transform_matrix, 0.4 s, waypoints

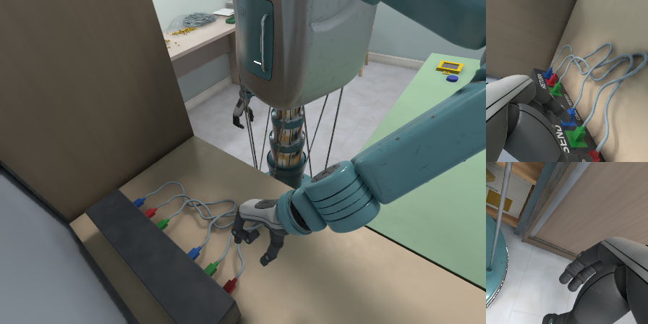R 52 -281 615, -29 0 -96, 96 0 -29, 43, tips 15 18 124, 21 76 125, 4 76 125. L 385 446 906, 38 13 -92, -37 93 -2, 31, tips 16 -15 124, 15 -79 125, 7 -43 74. Base. Camera 452 642 1339, -25 -66 -70, -89 44 -10
right matrix: 0.000 0.956 -0.293 0.052 1.000 -0.001 -0.003 -0.281 -0.003 -0.293 -0.956 0.615; gripper: 0.043; thumb: 0.015 0.018 0.124; index: 0.021 0.076 0.125; middle: 0.004 0.076 0.125
left matrix: -0.848 -0.367 0.382 0.385 -0.345 0.930 0.128 0.446 -0.402 -0.023 -0.915 0.906; gripper: 0.031; thumb: 0.016 -0.015 0.124; index: 0.015 -0.079 0.125; middle: 0.007 -0.043 0.074
base: 0.000 0.000 0.000

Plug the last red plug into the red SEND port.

done
